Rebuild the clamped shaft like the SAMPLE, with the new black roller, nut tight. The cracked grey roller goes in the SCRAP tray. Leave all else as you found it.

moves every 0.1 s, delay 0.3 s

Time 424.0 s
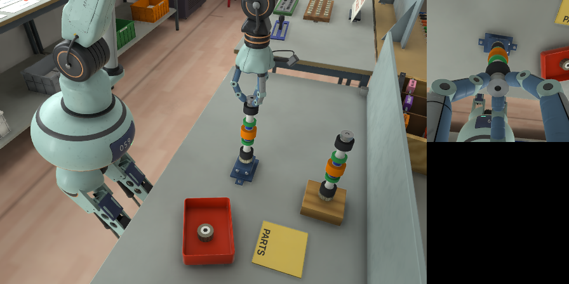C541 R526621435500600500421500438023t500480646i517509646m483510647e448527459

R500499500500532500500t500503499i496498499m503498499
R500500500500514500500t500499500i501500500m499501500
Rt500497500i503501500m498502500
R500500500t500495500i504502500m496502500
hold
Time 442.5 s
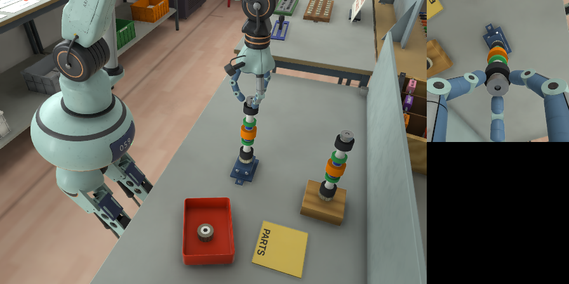C541 R526621435500600500459500591035t500474647i522513647m478512647e449527459

R500500500500468500500
R500500500500486500500t500505500i495497500
Rt500505500i495497499m506497499
Rt500502499i497498498m504498498
Rt500506497i492495496m510495495
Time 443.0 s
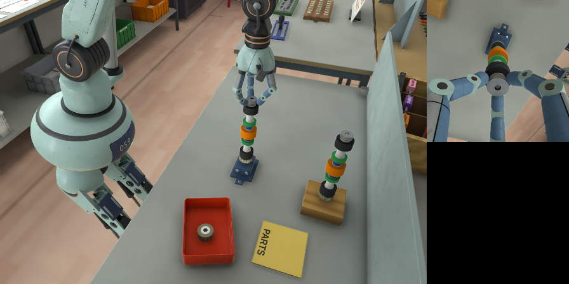C541 R526621435500600500410500544027t500478647i519511647m482510648e449527459

Rt500509495i487492493m515492492
R500500500500504500500t500511495i485491492m516492491
R500500500500522500500m515492492
R500499499500541500500
R500499499500550500500i485493493
R500500500500551500500
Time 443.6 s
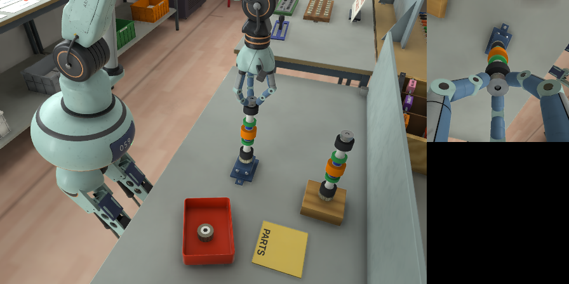C541 R526621436500600500423500564023t500480646i518509646m483510647e449527459

R500500500500552500500
R500499499500553500500
R500499500500552500500
R499500500500553499500
R499500500500552499500
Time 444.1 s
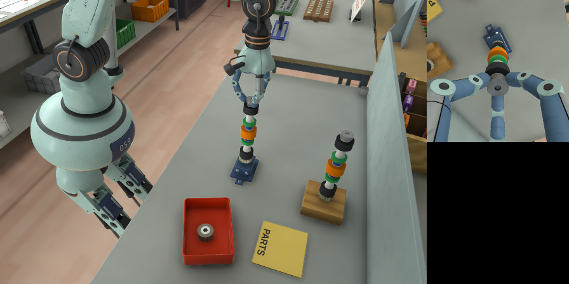C541 R526621435500600500499500600023t500480646i517510646m483510647e449527459

R500499500501551500500
R500499500501553500500
R500500500500552500500
R500500500500552500500
R500499500501551500500
